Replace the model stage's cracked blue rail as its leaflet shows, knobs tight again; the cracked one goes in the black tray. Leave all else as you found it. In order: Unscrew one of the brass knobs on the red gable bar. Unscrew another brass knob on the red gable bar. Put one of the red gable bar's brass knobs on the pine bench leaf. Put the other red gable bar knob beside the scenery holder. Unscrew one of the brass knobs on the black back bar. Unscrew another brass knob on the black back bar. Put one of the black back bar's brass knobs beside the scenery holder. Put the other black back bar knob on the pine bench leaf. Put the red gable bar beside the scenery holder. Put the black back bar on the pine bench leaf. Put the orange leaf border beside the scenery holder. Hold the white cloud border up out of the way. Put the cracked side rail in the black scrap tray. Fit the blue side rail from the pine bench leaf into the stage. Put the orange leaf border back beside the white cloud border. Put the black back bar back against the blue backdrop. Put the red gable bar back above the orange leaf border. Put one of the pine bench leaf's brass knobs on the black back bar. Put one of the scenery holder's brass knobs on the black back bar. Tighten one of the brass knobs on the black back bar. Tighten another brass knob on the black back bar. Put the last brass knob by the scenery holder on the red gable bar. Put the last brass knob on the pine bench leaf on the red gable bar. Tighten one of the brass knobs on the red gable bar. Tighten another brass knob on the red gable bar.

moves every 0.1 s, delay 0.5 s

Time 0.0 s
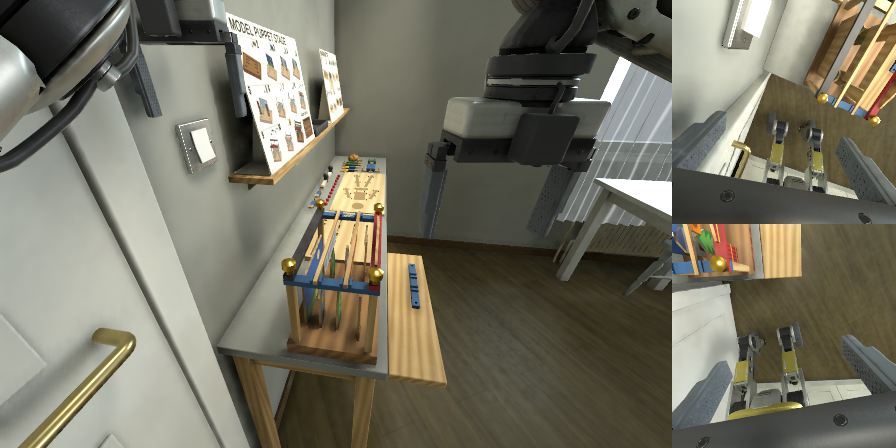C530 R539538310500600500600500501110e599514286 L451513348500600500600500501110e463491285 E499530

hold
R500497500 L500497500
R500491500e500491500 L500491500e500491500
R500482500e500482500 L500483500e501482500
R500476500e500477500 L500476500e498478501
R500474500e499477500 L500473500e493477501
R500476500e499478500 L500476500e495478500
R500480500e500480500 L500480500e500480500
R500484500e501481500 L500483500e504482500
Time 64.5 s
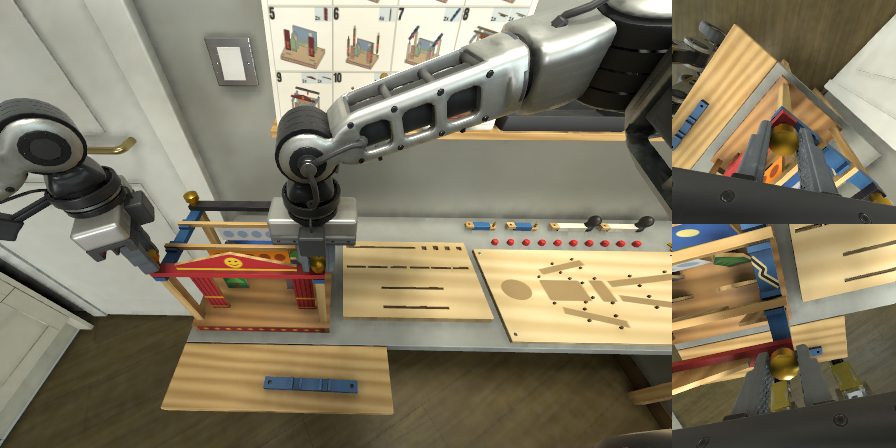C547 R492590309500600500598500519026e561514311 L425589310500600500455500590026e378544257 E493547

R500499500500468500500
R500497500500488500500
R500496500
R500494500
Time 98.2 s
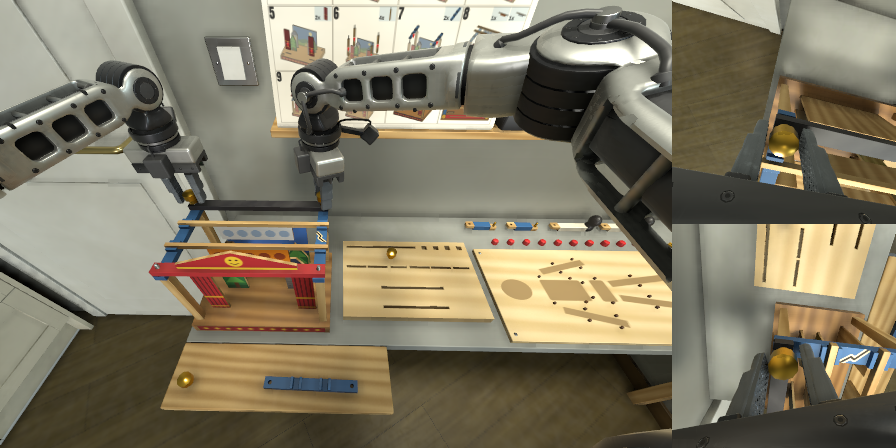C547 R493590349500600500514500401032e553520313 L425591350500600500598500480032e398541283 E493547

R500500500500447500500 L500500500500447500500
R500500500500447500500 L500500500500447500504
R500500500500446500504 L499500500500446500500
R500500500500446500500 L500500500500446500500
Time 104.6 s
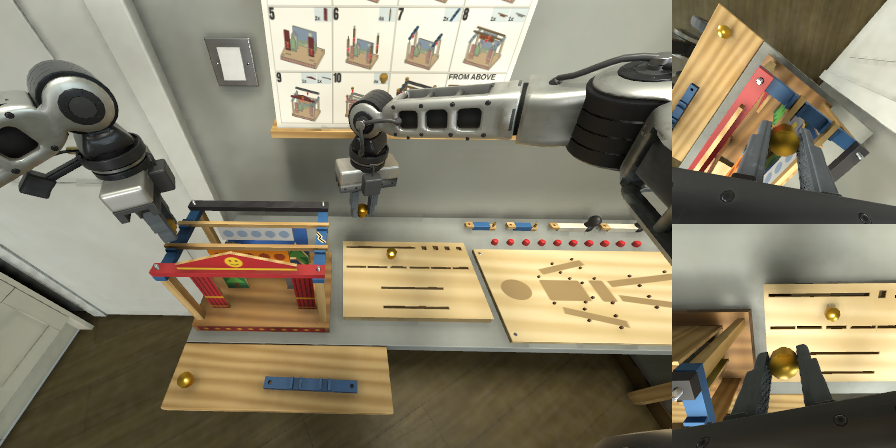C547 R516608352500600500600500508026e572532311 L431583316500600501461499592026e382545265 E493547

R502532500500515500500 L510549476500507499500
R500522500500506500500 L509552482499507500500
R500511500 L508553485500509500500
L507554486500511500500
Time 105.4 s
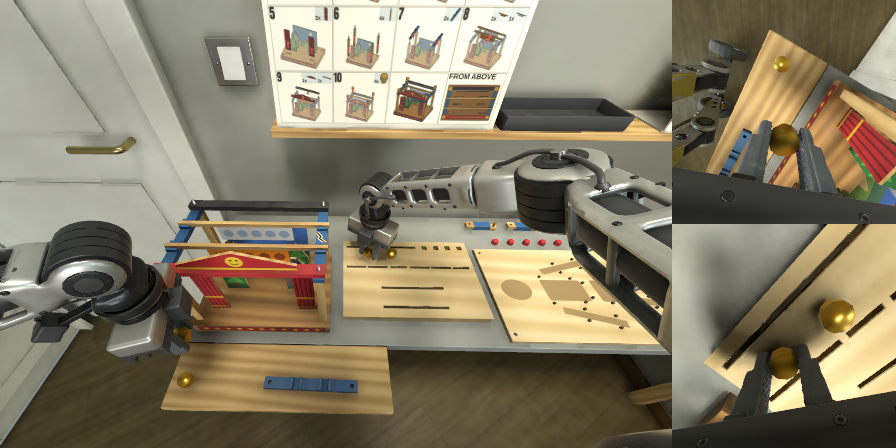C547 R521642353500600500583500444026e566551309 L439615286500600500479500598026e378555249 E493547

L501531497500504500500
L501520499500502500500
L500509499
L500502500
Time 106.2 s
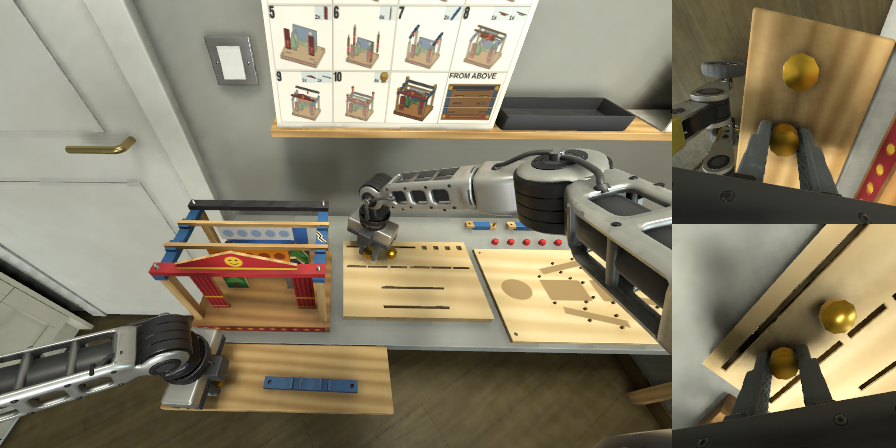C547 R521642353500600500583500444026e566551310 L442647280500600500506500600026e383566247 E493547

hold
hold
R500500500500500500514 L500500500500500500514
R500500500500500500510 L500500500500500500510
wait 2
R500494500 L500495500
R500480500 L500480500
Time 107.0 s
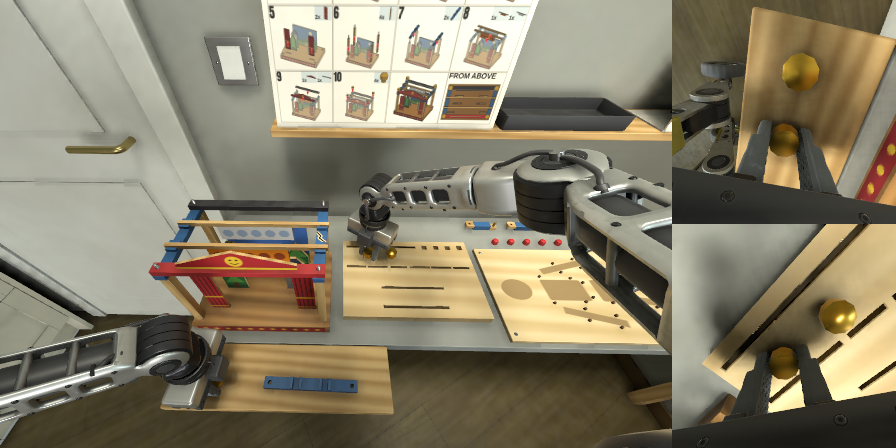C547 R521642353500600500583500444040e566551310 L442647280500600500505500600040e383566247 E493547

R500466498500501500496 L500473500
R501459493 L500484500
R501455486500502500500
R501452479500505500500 L500500500
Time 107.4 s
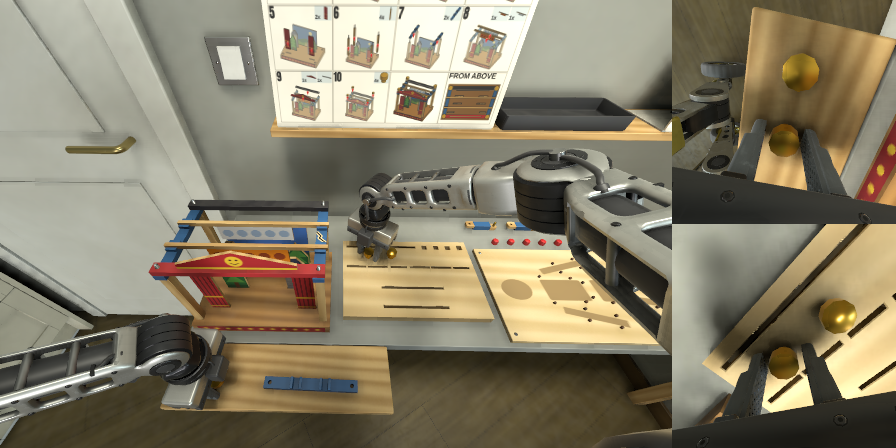C547 R521641352500600500583500444036e567550310 L442647280500600500505500600036e382566247 E493547

R497453473499508500500
R490456468499511500500
R483459466499514500500
R477461465499517500500e497475500
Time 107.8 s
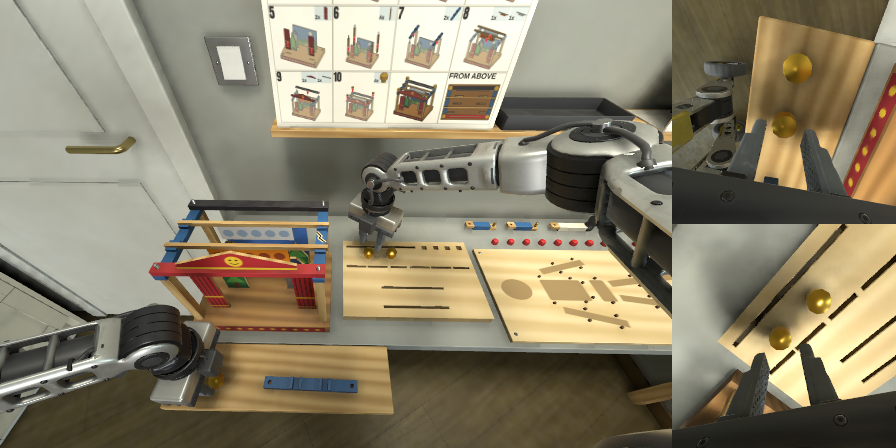C547 R521624349500600500582500443032e574539310 L442639280500600500505500600036e381563247 E493547

R474464465499519500500
R471467465499521500500
R467469467500521500500
R462471470500520500500
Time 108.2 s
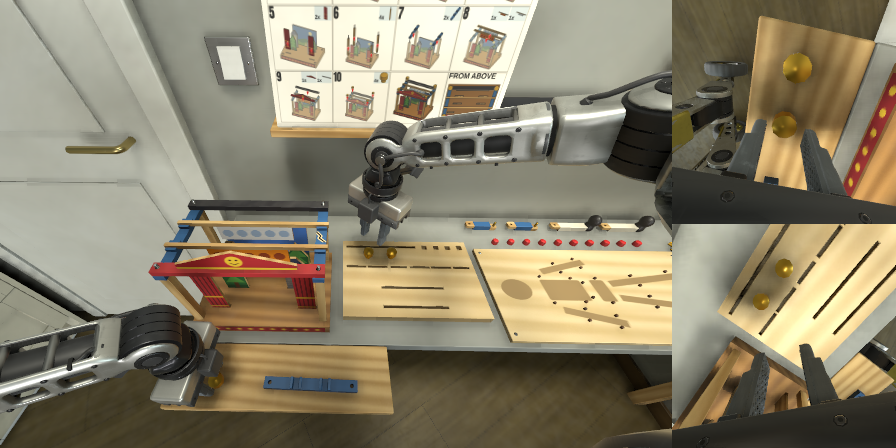C547 R517604336500600500572501430032e581528308 L442639280500600500505500600036e381563247 E493547

R458475473499520500500
R453480478499520500500
R449486484500518500500
R445492490500516500500
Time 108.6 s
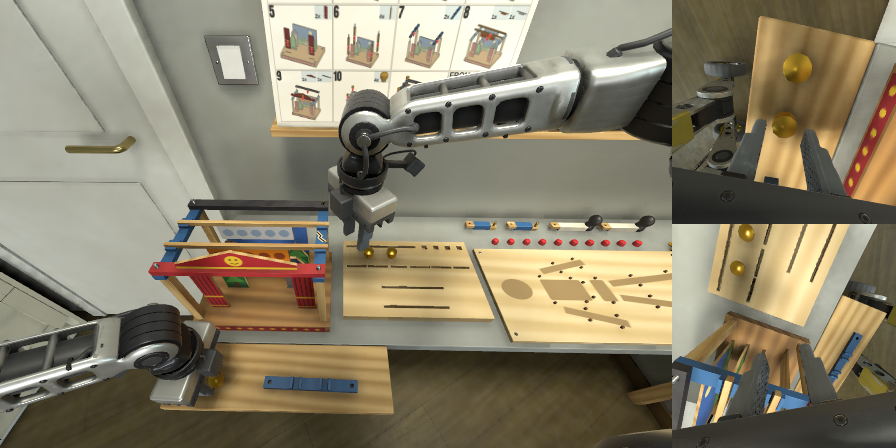C547 R505589321500600501548501412032e574518310 L442639280500600500505500600036e381563247 E493547

R446498495500514500500
R450504497500512501500e450502493
R458509499500509501500
R472514500500506501500
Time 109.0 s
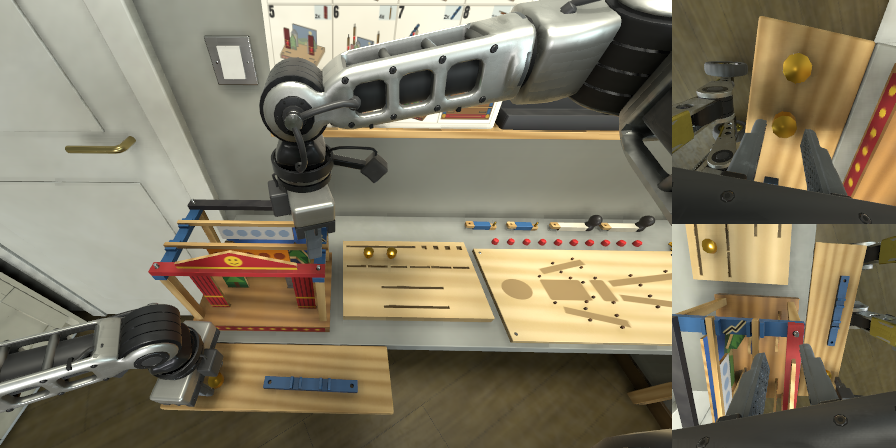C547 R484580311500600500520500402032e556513311 L442639280500600500505500600036e381563247 E493547

R485515501500503501500
R494509501
hold
hold
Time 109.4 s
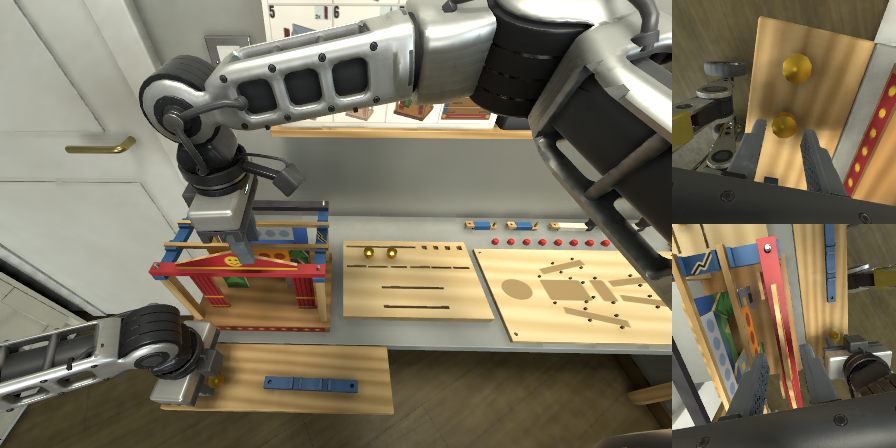C547 R465580310500600500503500400032e538514310 L442639280500600500505500600036e381564247 E493547

R501510501
R501520501
R501523501
R500520500
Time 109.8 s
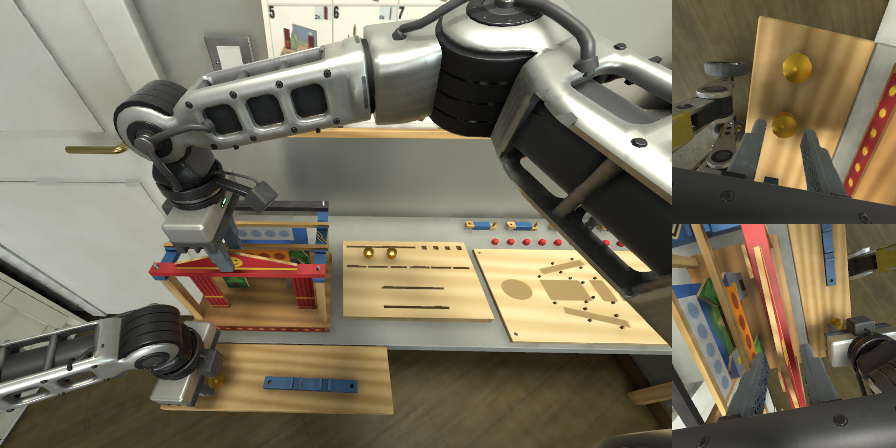C547 R458585310500600500499500400032e530517308 L442639280500600500505500600036e381564247 E493547

R500512500
R500505500
hold
hold
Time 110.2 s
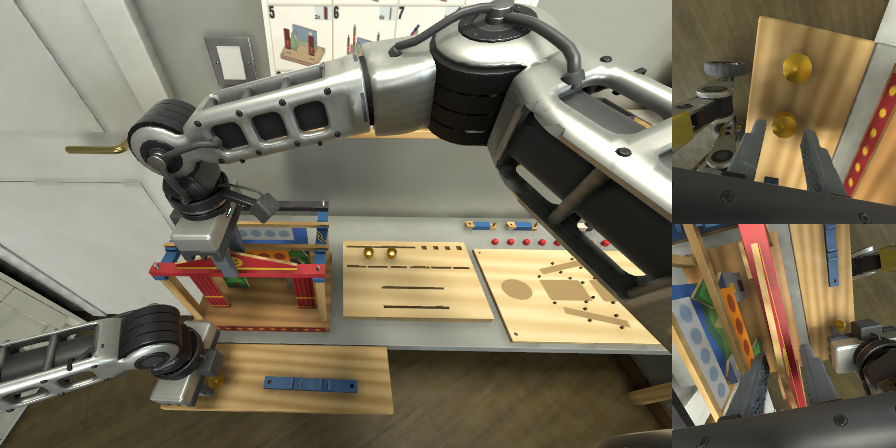C547 R459591310500600500499500400032e529521308 L442639280500600500505500600036e381563247 E493547

R500500500500501500479
hold
hold
hold
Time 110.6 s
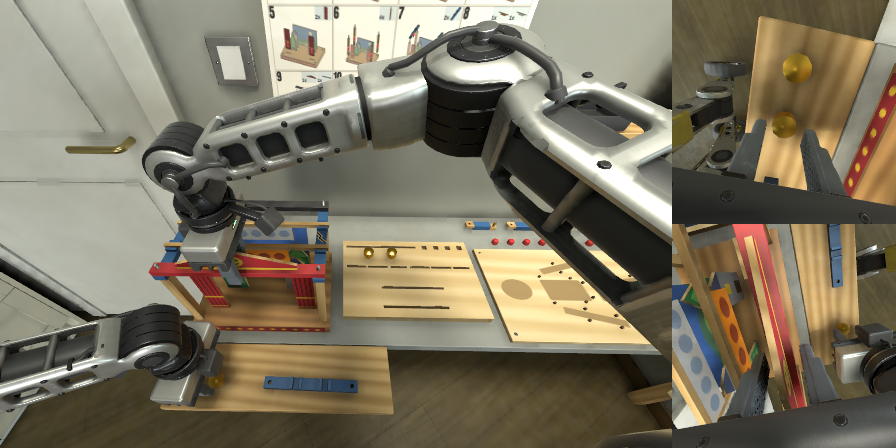C547 R459595310500600500499500400032e529523309 L442639280500600500505500600036e381563247 E493547

R500499500
R500493500
R500487500
R500484500
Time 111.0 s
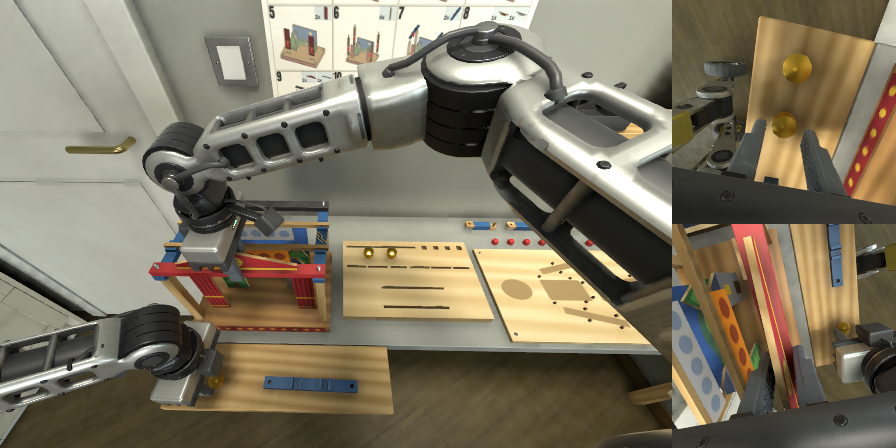C547 R459595310500600500498500400019e529523309 L442639280500600500505500600036e381563247 E493547

R500484500
R500490500
hold
hold
R511492502500498500500
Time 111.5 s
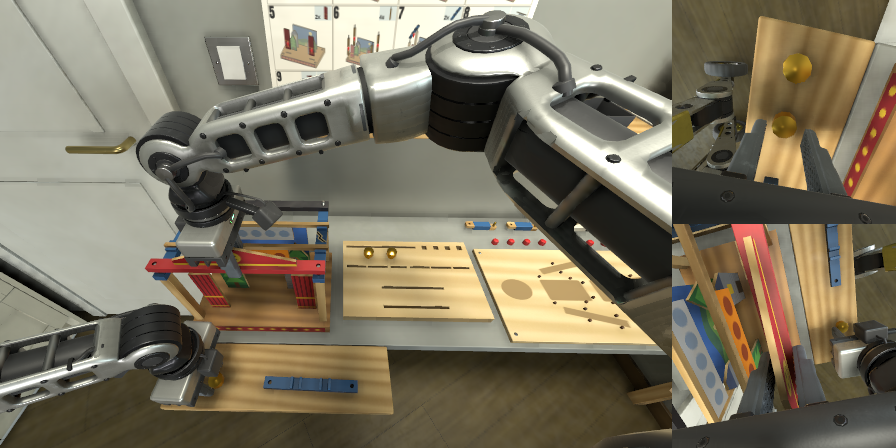C547 R459590310500600500498500400019e530520308 L442639280500600500505500600036e381563247 E493547

R524485505500497500500
R540485509500495500500
R551490510500494499500 L500498501500500500496
R557493511500494499500 L502487507500501500500
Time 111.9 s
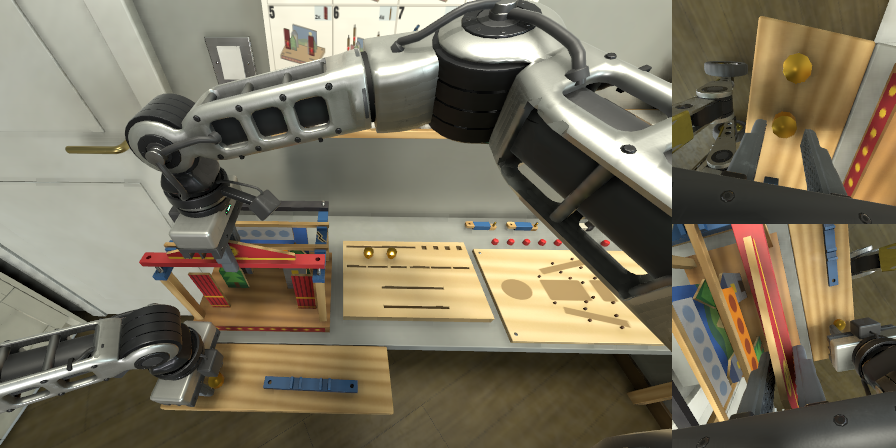C547 R459588310500600500498500400019e530519308 L442639280500600500505500600036e381563247 E493547

R558496512500493500500 L504473513500503500500
R558498512500493500500 L507460521500504501500
R558500512499493499500e554498491 L509452526500506501500e504487524
R558501512499493499500 L509450528500506500500e506485527
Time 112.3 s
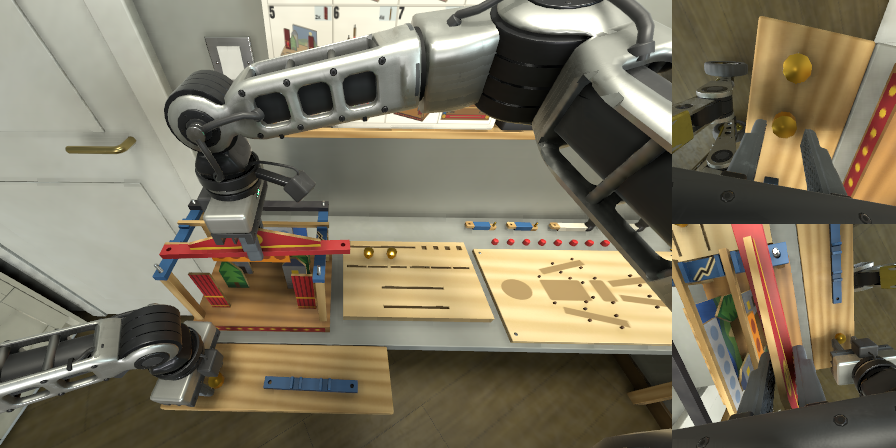C547 R475582313500600501505501400019e546515311 L442639280500600500505500600032e381563247 E493547

R558503513500494499500 L509450529500506500500e508485528
R557508514500494499500 L509450530499506500500
R555513514500495499500 L510451533499505500500
R550521515500497500500 L510454536500504500500
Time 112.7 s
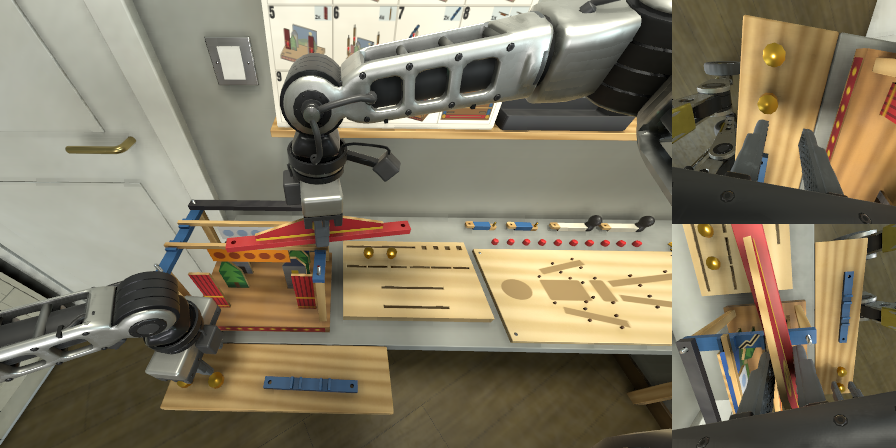C547 R500581318499600500516500401019e571514310 L445623288500600500512500599032e382559254 E493547

R544531516 L511457539500503500500
R532542516500502499500 L512465544500500500500e522480532
R521551515500505499500 L512473550500497500500e524476531
R514554514500507500500 L511482554500494500500e529480530
